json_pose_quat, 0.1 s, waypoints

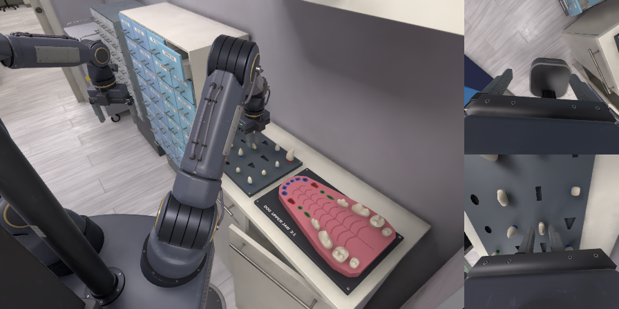R 517 -322 825, 0 0 -100, 67 -74 0, 26. L 456 134 955, 0 0 -100, 0 -100 0, 110. Base. Camera -257 -352 1454, 74 11 -66, 11 -99 -4
{"right": {"position": [0.517, -0.322, 0.825], "rotation": [0.000, 0.932, 0.361, -0.001], "gripper": 0.026}, "left": {"position": [0.456, 0.134, 0.955], "rotation": [0.000, -1.000, 0.000, 0.000], "gripper": 0.110}, "base": [0.000, 0.000, 0.000]}

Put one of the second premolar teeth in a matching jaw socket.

{"right": {"position": [0.517, -0.322, 0.816], "rotation": [0.001, 0.932, 0.363, 0.000]}, "base": [0.000, 0.000, 0.001]}
